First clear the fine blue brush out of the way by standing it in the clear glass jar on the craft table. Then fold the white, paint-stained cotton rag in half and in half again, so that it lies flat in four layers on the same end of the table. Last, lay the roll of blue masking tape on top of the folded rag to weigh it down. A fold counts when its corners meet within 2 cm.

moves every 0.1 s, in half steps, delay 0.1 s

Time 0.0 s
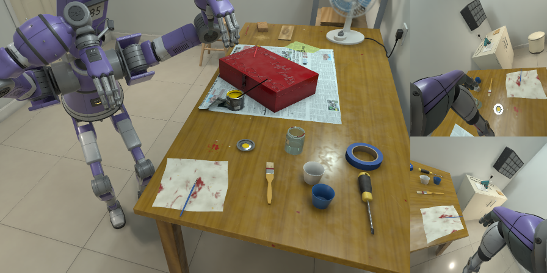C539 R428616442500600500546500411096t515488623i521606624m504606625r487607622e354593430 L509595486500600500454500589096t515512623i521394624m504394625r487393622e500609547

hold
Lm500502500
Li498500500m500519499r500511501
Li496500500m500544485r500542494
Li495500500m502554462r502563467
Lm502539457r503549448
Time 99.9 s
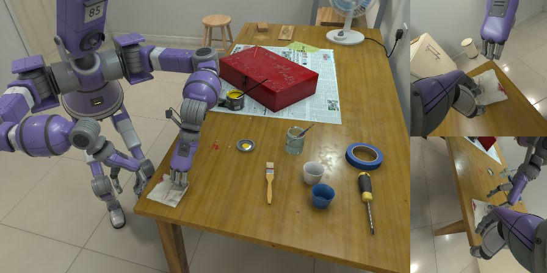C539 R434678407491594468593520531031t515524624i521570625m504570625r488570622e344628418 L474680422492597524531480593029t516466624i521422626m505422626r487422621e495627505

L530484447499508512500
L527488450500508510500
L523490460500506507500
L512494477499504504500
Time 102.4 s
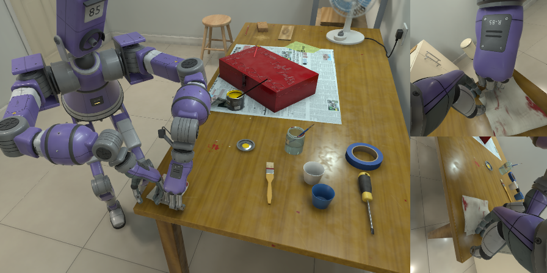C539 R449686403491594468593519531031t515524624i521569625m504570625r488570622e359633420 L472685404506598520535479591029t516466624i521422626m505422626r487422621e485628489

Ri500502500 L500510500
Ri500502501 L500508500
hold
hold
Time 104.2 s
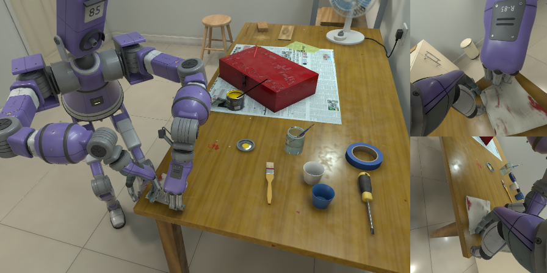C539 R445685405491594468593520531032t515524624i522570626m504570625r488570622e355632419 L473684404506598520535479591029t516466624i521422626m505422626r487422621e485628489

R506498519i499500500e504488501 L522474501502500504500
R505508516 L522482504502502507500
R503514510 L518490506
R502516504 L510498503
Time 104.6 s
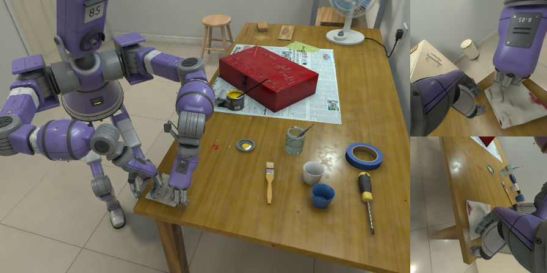C539 R446686408491594468593520531032t515524624i521570626m504570625r488570622e356631419 L477680405503598521537479591029t516466624i521422626m505422626r487422621e485628490

R500510500 L504500501
hold
R498508499
Ri501502500
L499502502e502494501
Ri501503501 L487508510499498494500e511490516
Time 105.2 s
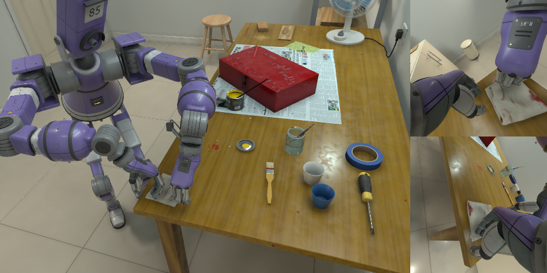C539 R446686408492594468593519531031t515524624i520568625m504570625r488570622e356632419 L478680405503598521537479591029t516466624i521422626m505422626r487422621e485627490

Ri501503501 L473512520497498490500e518484526
L466516522498500493500
Ri501503501 L470516517
Ri501503501 L476516512
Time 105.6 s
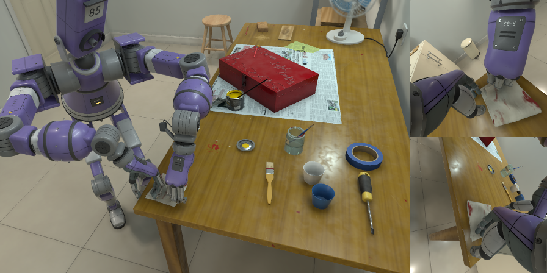C539 R446686408492594468593519531031t515524624i521569625m504570625r488570622e356632419 L473683409508598520535479591029t516466624i521422626m505422626r487422621e488625494

Ri501504501 L482512507500500500500
L489510504
L494510501
L498510499
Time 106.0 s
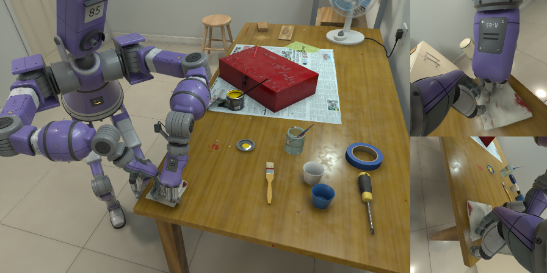C539 R446686408492594468593519531031t515524624i521569625m504570625r488570622e356632419 L469685410508598519535479591029t516466624i521422626m505422626r487422621e489626495

Ri501505501 L502506497
L508504496
L515504494
L520504490
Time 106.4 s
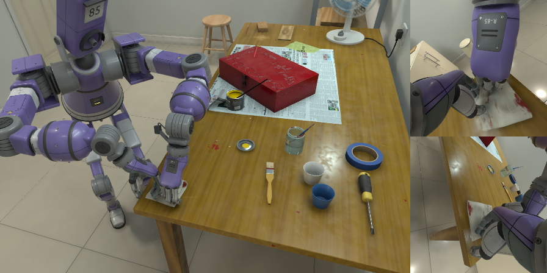C539 R446686408492594468593519531031t515524624i521569625m504570625r488570622e356632419 L470686410508598519535479591029t516466624i521423626m505422626r487422621e489627494

L523504490
Ri502505501 L523504490
L521502488
Ri501506501 L520498487
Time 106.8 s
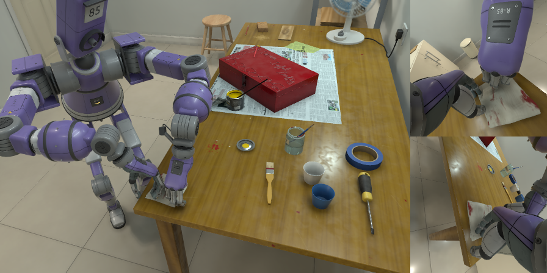C539 R446686408492594468593519531031t515524624i521569625m504570625r488570622e355632419 L474686408508598519535479591029t516466624i521423626m505422626r487422621e488628492

L518494489
L516478492
L512468494
L505474496
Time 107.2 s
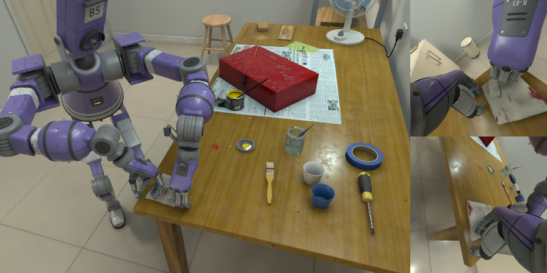C539 R446686408492594468593519531031t515524624i521569625m504570625r488570622e355632419 L478683406508598520535479591029t516466624i521422626m505422626r487422621e487627491

L501490498
hold
hold
Ri501506502 Lm499491500r500492500
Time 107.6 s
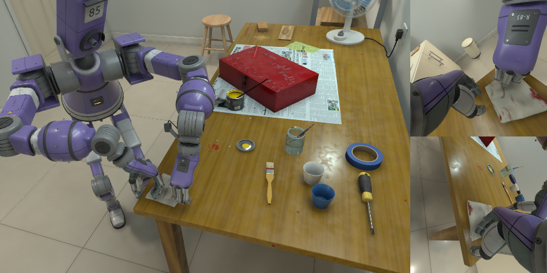C539 R446686408492594468593519531031t515524624i521569625m504570625r488570622e355632419 L478681406508598520535479591029t516466624i521422626m505422626r487422621e486627491

Lm500484501r501484500
Ri501507501 Lm500484501r500484500
Ri501507501 Lm500484499r499484498
Lm500484498r499484497
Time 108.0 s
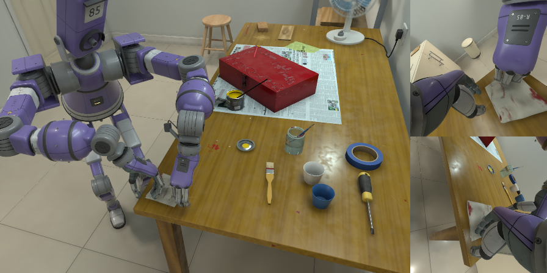C539 R446686408492594468593519531031t515524624i521569626m504570625r488570622e355632419 L478681406508598519535479591037t516466624i521422626m504405627r487405622e486627491

Ri501507501 Lm500484497r499485496
Lm500484496r499485495
Lm500484495r499487495
Lm500487495r499490496
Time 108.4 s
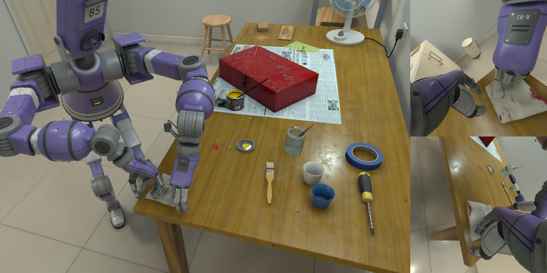C539 R446686408492594468593519531031t515524624i521569626m504570625r488570622e355632419 L478681406508598519535479591049t516466624i521422626m504384623r486385616e486627491

Lm500490497r499493498
Ri501508501 Lm500493498r499495498
Lm500495499r500495498
L497500500499500502500m500495498r500495498
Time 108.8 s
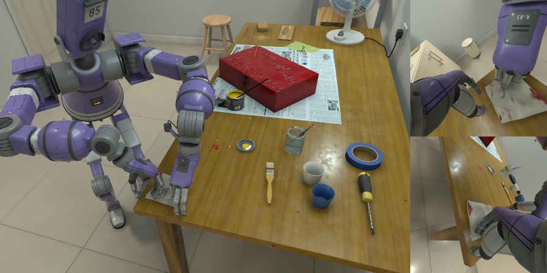C539 R446686408492594468593519531031t515524624i521570625m504570625r488570622e355632419 L478681406508598520535479591055t516466624i521422626m504370618r485375613e486627491

L482498501500502510500m500495498
L463498502498504519500m500495498r500497498
L452504507499504522500r500498499e507508508
L453510510498504519500m500499500
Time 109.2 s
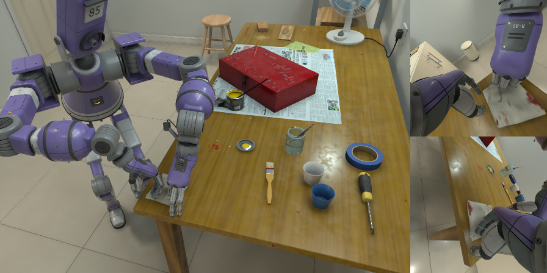C539 R446686408492594468593519531031t515524624i521570625m504570625r488570622e355632419 L473681406500598519538483591058t516466624i521422626m504364616r485370610e487628492

L466518509499502512500
L480524507
L492526504
L500522500
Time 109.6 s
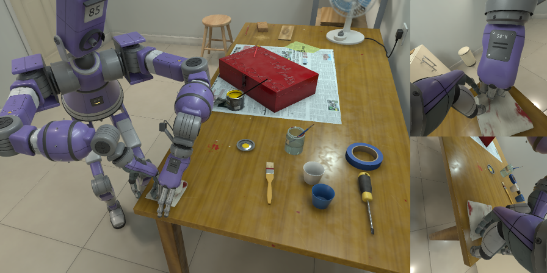C539 R446686408492594468593519531031t515524624i521570625m504570625r488570622e355632419 L466684408493598518541486590059t516466624i521422626m504363616r485369610e489630493

L510514497
L516506495
L520502493
L522502491
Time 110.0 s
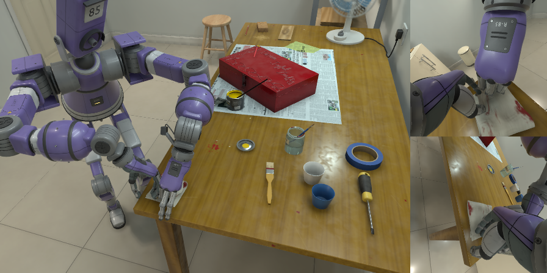C539 R446686408492594468593519531031t515524624i521570625m504570625r488570622e355632419 L468687407493598518541486590058t516466624i521422626m504363616r485369610e488632493

L522502491
L520502493
L514502495
hold
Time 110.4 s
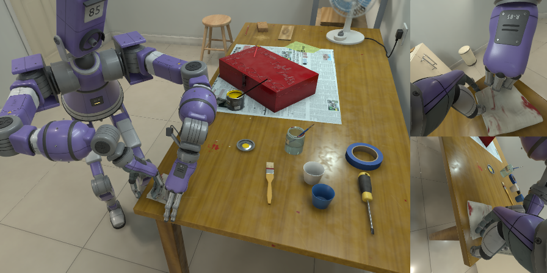C539 R446686408492594468593519531032t515524624i521571625m504570625r488570622e355632419 L472687406493598518541486590058t516466624i521422626m504363616r485369610e487633491

hold
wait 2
Ri501506500 L503502500
L504502498
Ri501506501
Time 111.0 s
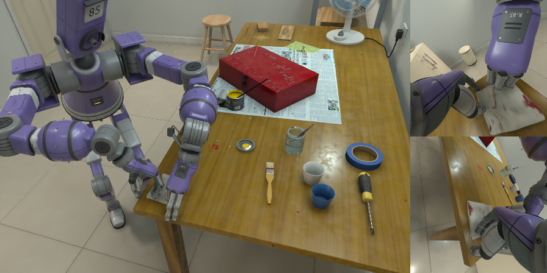C539 R446686408492594468593519531032t515524624i521571625m504570625r488570622e355632419 L472687406493598518541486590059t516466624i521422626m504363616r485369610e487633491

Ri501505501
hold
Ri501505501
L498502496
Ri501505502 L498500493
L497498488
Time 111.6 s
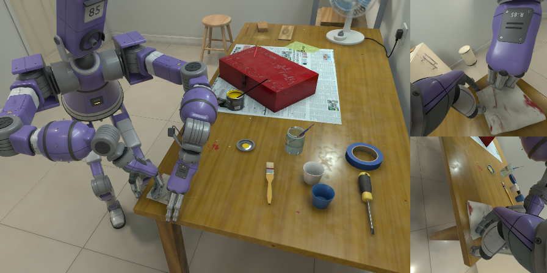C539 R446686408492594468593519531032t515524624i521571625m504570625r488570622e355632419 L472687405493598518541486590058t516466624i521423626m504363616r485369610e487633491

L494498481
Ri501505501 L495494476
L498486479
L510476480
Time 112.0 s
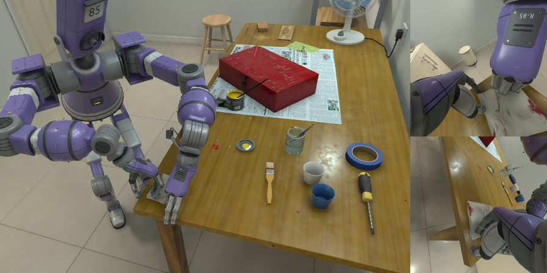C539 R446686408492594468593519531031t515524624i521570626m504570625r488570622e355632419 L471686402493598518541486590058t516466624i521422626m504363616r485369610e483633487

L524466481
L542462481
L556468485
L551480488
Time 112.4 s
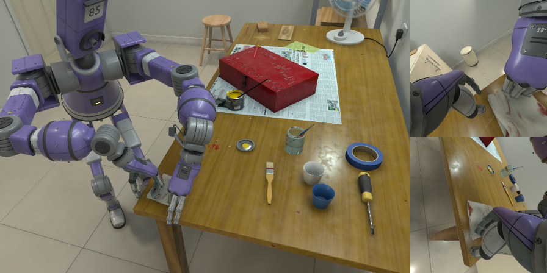C539 R446686408492594468593519531031t515524624i521570626m504570625r488570622e355632419 L477679398493598518541486590059t516466624i521422626m504363616r485369610e476630480

L531492496
Ri501505500
hold
hold
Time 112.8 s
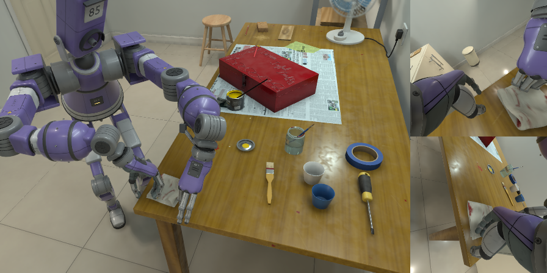C539 R446686408492594468593519531031t515524624i521570625m504570625r488570622e355632419 L483677397493598518541486590059t516466624i521422626m504363616r485369610e472630477

R497498500 L510488497497496500500
R497488500 L519474494493492500500
R500474500 L530458493488488496500
R500462500i500499500 L538448493484486495500
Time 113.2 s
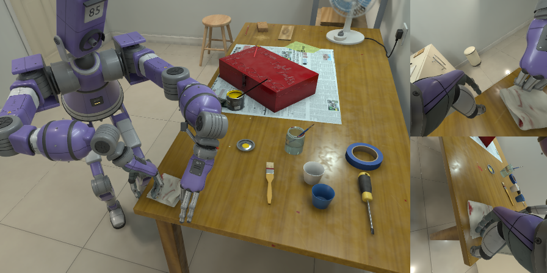C539 R446685408491594468593520531034t515524624i522574626m504570625r488570622e355631419 L485674396493599514537489592059t516466624i521422626m504363616r485369610e474628479

R494454501i499496500 L552438497482482494500
R484448501502500501500 L566434499482478491500e531466538
R473444500503500502500 L576436509481478488500e538464543
R463442500506500502500i500499500 L584442518482478484500
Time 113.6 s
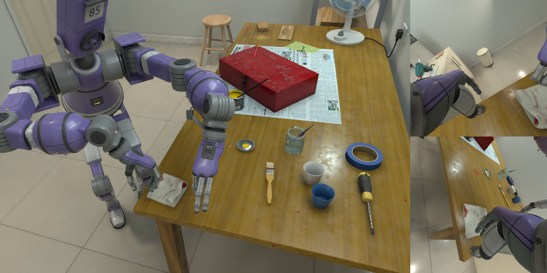C539 R444675408491594468593520531032t515524624i521571626m504570625r488570622e353626419 L497661395498600501524499597059t516466624i521422626m504363616r485369610e481622486

R458440499508502503500 L588446523485478484500
R456438499508500503500e467470500 L589448524486478482500
R456436499508500503500e468464503 L590448527486478482500
R456438499506500505500 L588450526486480482500
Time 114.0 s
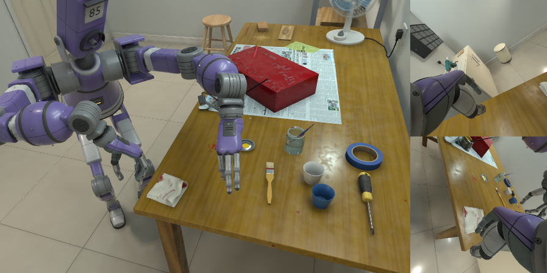C539 R435662408489596473593520532032t515524624i521570626m504570625r488570622e346620419 L515650399510599491509508599059t516466624i521422626m504363616r485369610e487617495

R456438499506500505500 L591448526486480482500
R457442500506500502500 L589452524486478482500
R461446498506500502500 L583450522486478482500
R464450501505500504500 L578454523488480483500
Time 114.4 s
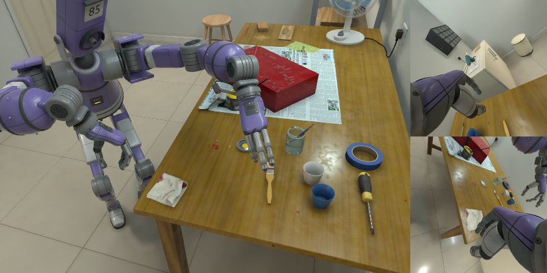C539 R426650408488596477592520533032t515524624i521570626m504570625r488570622e340615420 L534639404524596484496518598059t516466624i521422626m504363616r485369610e489614499

R470458500505500504500 L568460519491484486500
R476462499 L556470515492486487500
R484480498 L531482508
R493492500502502501500
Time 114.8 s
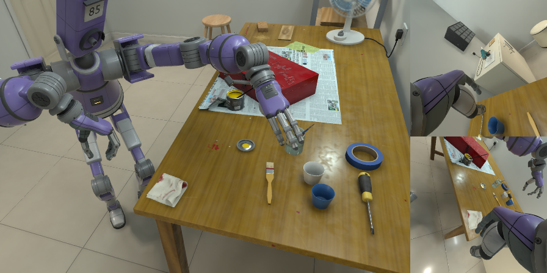C539 R420641408486597479592521534032t515524624i521570626m504570625r488570622e338613420 L548631408535592481487525596059t516466624i521422626m504363616r485369610e489612499

hold
hold
L500500500
hold
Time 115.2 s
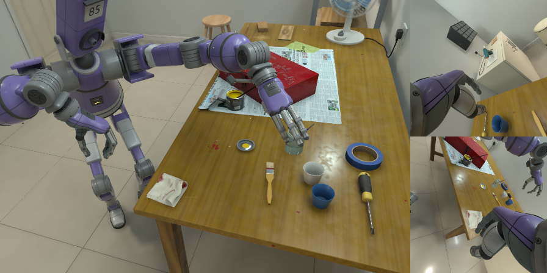C539 R420641409485597480592521533032t515524624i521570626m504570625r488570622e338613420 L548631408536591481487525596059t516466624i521422626m504363616r485369610e488612498

R500506500e502512497 L501506498e500508500
R501520498e511548488 L500520497e508530499
R502538497e520584480 L501540496e516558499
R502552497502500501500e527606478 L502556497e523580500
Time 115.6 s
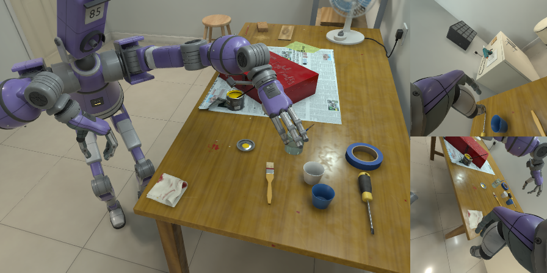C539 R420645408485597480592521533032t515524624i521570626m504570625r488570622e340622418 L548635408536591481487525596059t516466624i521422626m504363616r485369610e490618498

R501558498e525608476 L501560498e526590502
R500562500e524606481 L502560501500500500500e524590501
R500554500e519590484 L502554501e518580499
R501542498e517568488 L500542500e515566496
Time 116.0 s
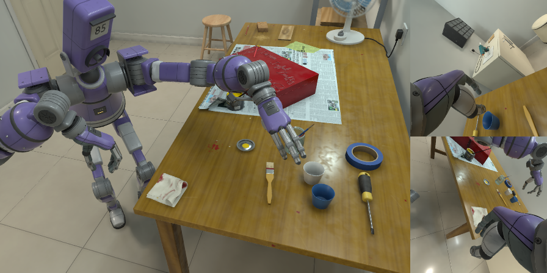C539 R420657408485597481592521533032t515524624i521570626m504570625r488570622e344643414 L549648407535592481487525596059t516466624i521422626m504363616r485369610e495636498

R499536502e517562488 L499534502e512562494
R499538502e520568487 L499536502e512566491
R499536502e524570488 L500534500e511568488
R500526503e526560489 L499524502e506560485
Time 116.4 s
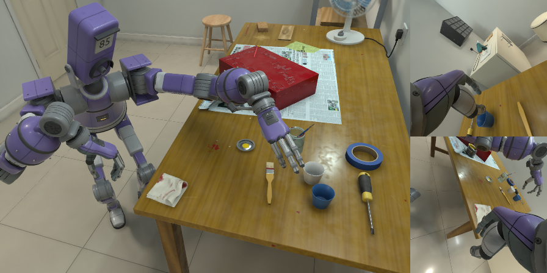C539 R420665408485597481592521533032t515524624i521570626m504570625r488570622e348657411 L549655408535592481487525596059t516466624i521422626m504363616r485369610e497650497

R499508504e522536494 L498506503498500499500e501538486
R499498502498500499500e513514500
hold
hold
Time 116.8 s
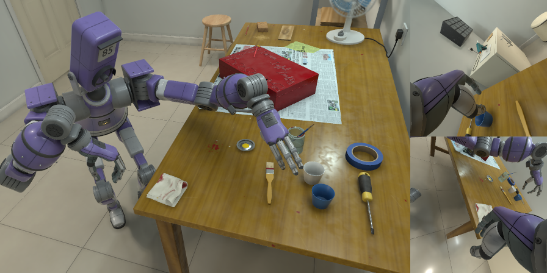C539 R420666409486597480592520533032t515524624i521570626m504570625r488570622e351662411 L548655408536591480487526596059t516466624i521422626m504363616r485369610e498655495

hold
Li500491500
Li499491501
Li500484499
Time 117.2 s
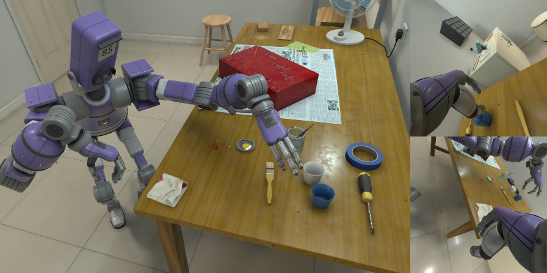C539 R420666409486597480592520533032t515524624i521570626m504570625r488570622e351662411 L548656408536591480487526596062t516466624i521415626m504363616r485369610e498655495

Li501484498
Li502484497
Li502484496
Li501485495
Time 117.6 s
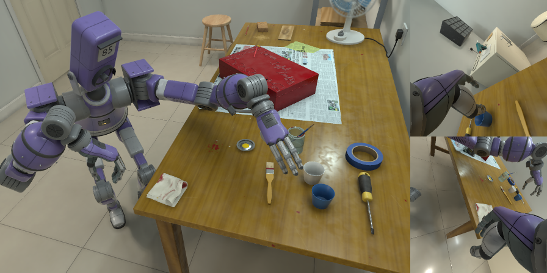C539 R420666408486597480592520533032t515524624i521570626m504570625r488570622e351662411 L548656408536591480487526596072t516466624i523394623m504363616r485369610e498655495

Li501485494
Li501486492
Li501488493
Li501490493
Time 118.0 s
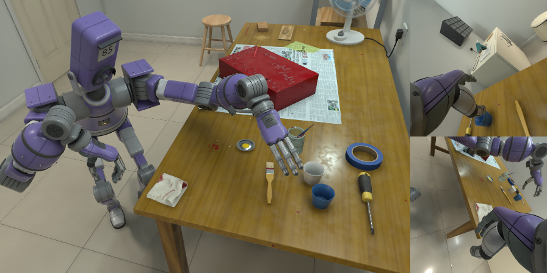C539 R420666408486597480592520533032t515524624i521570626m504570625r488570622e351662411 L548656408536591480487526596082t516466624i524375614m504363616r485369610e498655495

Li501492494
Lt500498499
Li500495496
hold
L499500502
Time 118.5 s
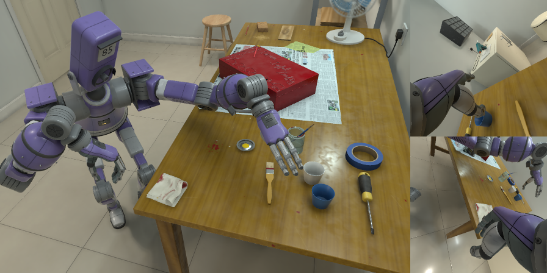C539 R420666408486597480592520533032t515524624i521570626m504570625r488570622e351662411 L548656408536591480487526596084t516465624i524368609m504363616r485369610e498655495

Li500500499
Li500501501
hold
hold
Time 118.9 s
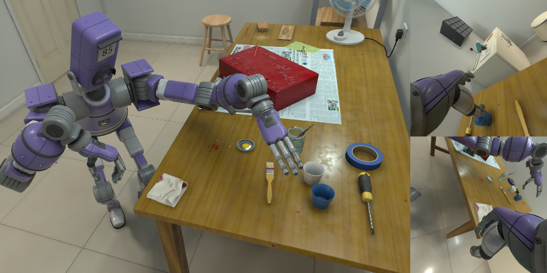C539 R420666408486597480592520533032t515524624i521570626m504570625r488570622e351662411 L548656408536591480487526596085t516464623i524367608m504363616r485369610e498655496

L520488513500498493500
L545474526501496486500t501499500
L566464539501494478500
L574460545502492474500
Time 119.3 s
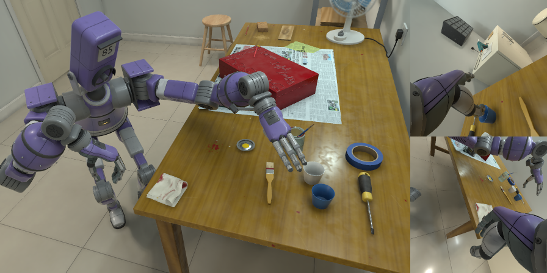C539 R420666408486597480592520533032t515524624i521570626m504570625r488570622e351662411 L555652412542589481487527596084t516464623i524367609m504363616r485369610e498652497

L577458548502492474500
L582456551503492472500
L580460553503492472500t500501500
L582464557503490472500
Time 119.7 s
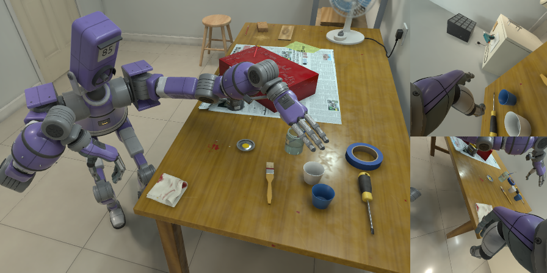C539 R420666408486597480592520533032t515524624i521570626m504570625r488570622e351662411 L571643422559579485487527595083t517463623i524367609m504363616r485369610e498646499

L578476563505490476500
L575490574507490478500
L570504580509490482500
L568514586509488484500t500499500
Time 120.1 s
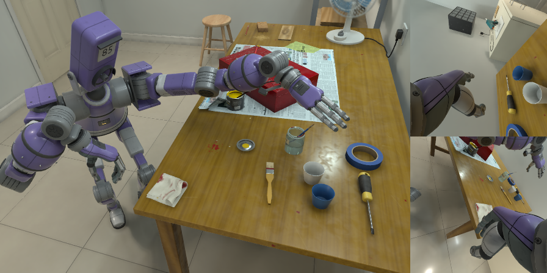C539 R420666408486597480592520533032t515524624i521570626m504570625r488570622e351662411 L588639436572569493485526595084t517464623i524367609m504363616r485369610e500644504

R500500500 L562516584511488486500
L560522583512488487500
L560534580513488490500
L553552572515486494500
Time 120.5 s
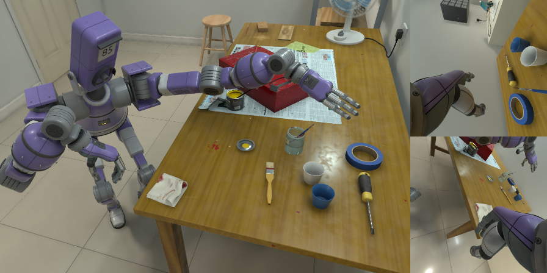C539 R420666408486597480592520533032t515524624i521570626m504570625r488570622e351662411 L601643454578562504479520596083t517463623i524367609m504363616r485369610e503646510

L543572560517484498500t500501500
L534586545517484500500
L525584534516486502500
L518572526513488502500
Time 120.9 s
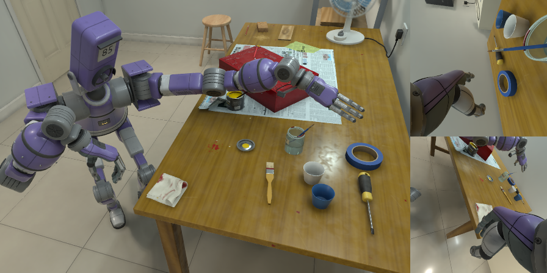C539 R420666408486597480592520533032t515524624i521570626m504570625r488570622e351662411 L609658466578559519469510595084t517464623i524367609m504363616r485369610e505653513

L513558522510490503500
L510544517509492502500t500499500
L506524509
hold
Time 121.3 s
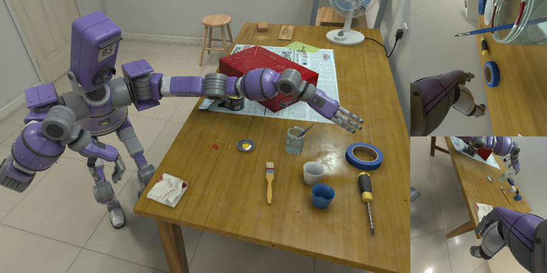C539 R420666408486597480592520533032t515524624i521570626m504570625r488570622e351662411 L612669471576559529463502593084t517464623i524367609m504363616r485369610e505656513

hold
hold
L501516498t500501500
L504532498499500502500
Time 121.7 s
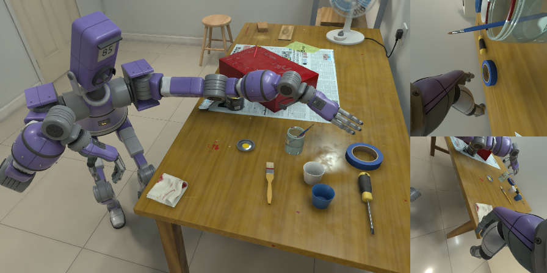C539 R420666408486597480592520533032t515524624i521570626m504570625r488570622e351662411 L612670471576559529463502593083t517463623i524367609m504363616r485369610e505657513

L506544499
L504546498499502502500
L504546498
L504542498499502502500t500499500
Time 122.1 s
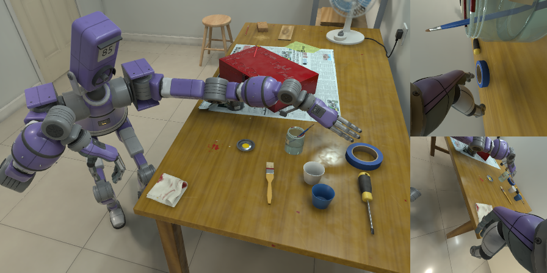C539 R420666408486597480592520533032t515524624i521570626m504570625r488570622e351662411 L613679470575560528463503593084t517464623i524367609m504363616r485369610e505661513

L504536498
L504526498
L501514498
Li501498498
